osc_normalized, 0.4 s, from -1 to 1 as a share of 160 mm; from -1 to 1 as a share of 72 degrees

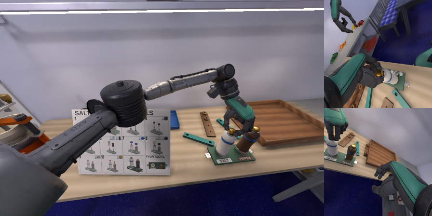R 342 -445 270, -1 0 -100, 100 -1 -1, 28, tips 15 25 125, 24 68 125, 7 68 125, -10 40 66, -22 39 60. L 460 -183 180, -2 -1 -100, 49 87 -1, 19, tips 15 -29 125, 24 -63 126, 6 -63 125, -10 -40 59, -22 -39 53. Base. Camera 122 18 509, 78 19 -60, 22 -98 -2

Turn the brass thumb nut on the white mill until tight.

[0.000, 0.000, 0.000, 0.000, 0.000, 0.000, 0.43, 0.000, 0.000, 0.000, 0.000, 0.000, 0.000, 0.000, 0.000, 0.000, 0.000, 0.000, 0.000, 0.000, 0.000, 0.000, 0.005, -0.006, 0.000, 0.008, -0.003, 0.470, 0.40, 0.000, 0.025, 0.000, -0.005, -0.041, -0.006, 0.000, -0.031, 0.001, 0.001, 0.000, 0.013, -0.001, 0.000, 0.018, 0.000, 0.000, 0.000]
